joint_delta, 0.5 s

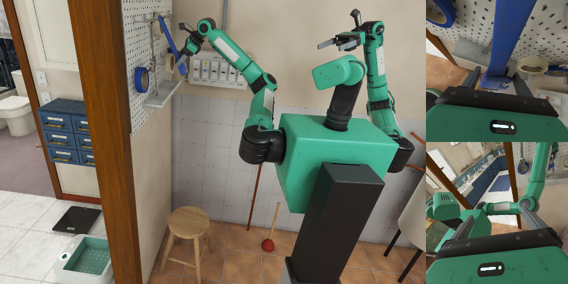R joints 94 23 -25 98 -48 84 0, 387 -57 1695, -33 88 -34, 94 31 -13, 110. L joints 104 -14 58 82 84 87 21, 594 577 1557, 24 59 -77, 95 0 30, 73. Torso joints 831. Camera -734 441 1837, 87 -4 -48, -1 -100 8

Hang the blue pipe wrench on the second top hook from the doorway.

R499501501501500500500500 L439508474572472421324490
